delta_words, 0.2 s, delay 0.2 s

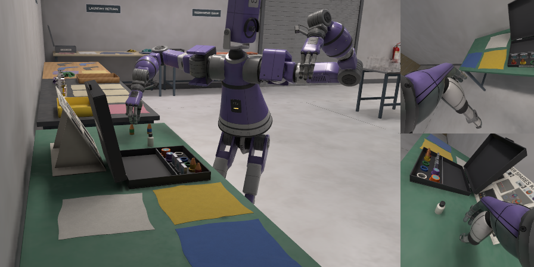R -290 454 1815, 0 100 0, -22 0 -97, 30, tips 15 25 124, 23 69 125, 6 70 126, -10 40 66. L 395 173 1470, 0 100 0, 41 0 91, 96, tips 15 12 123, 21 -106 124, 4 -106 125, -13 -107 122. Base. Camera 556, 1 27 96, 100 -3 0

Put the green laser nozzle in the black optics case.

R left 25 down 2 away 71 cw 1 close 1t500499500m500500500r500500500 L right 0 B500500500
